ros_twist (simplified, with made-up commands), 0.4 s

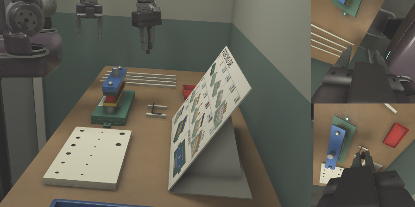R 457 -99 219, 8 1 -100, 92 39 8, 16. L 255 61 218, 0 0 -100, -100 -7 0, 68. Base. Camera 244 -1325 482, 19 91 -36, 98 -18 5

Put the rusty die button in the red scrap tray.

right_twist: {linear: {x: 0.190, y: 0.130, z: -0.006}, angular: {x: -0.05, y: -0.21, z: 0.69}}
right_gripper: {position: 0.000}
left_twist: {linear: {x: 0.000, y: 0.001, z: 0.000}, angular: {x: 0.00, y: 0.00, z: 0.00}}
left_gripper: {position: 0.068}
cmd_vel: {linear: {x: 0.000, y: 0.000}, angular: {z: 0.000}}
